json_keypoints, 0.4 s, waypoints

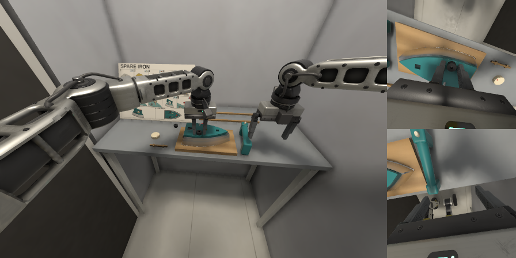R 499 -225 113, 0 0 -100, 3 -100 0, 110. L 537 21 84, 0 0 -100, -8 100 0, 30. Base. Camera 126 8 413, 79 7 -61, 9 -100 0
{"right": {"points": [499.5, -225.0, 232.9, 497.2, -160.6, 112.6, 501.4, -290.3, 113.1]}, "left": {"points": [536.9, 20.2, 203.7, 535.2, 45.3, 83.8, 539.1, -4.2, 83.6]}, "base": [0.0, 0.0, 0.000]}

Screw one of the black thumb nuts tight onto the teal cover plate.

{"right": {"points": [499.5, -224.9, 232.9, 497.2, -160.5, 112.6, 501.4, -290.2, 113.1]}, "left": {"points": [537.4, 20.5, 202.9, 517.3, 35.6, 83.0, 557.4, 6.3, 82.9]}}
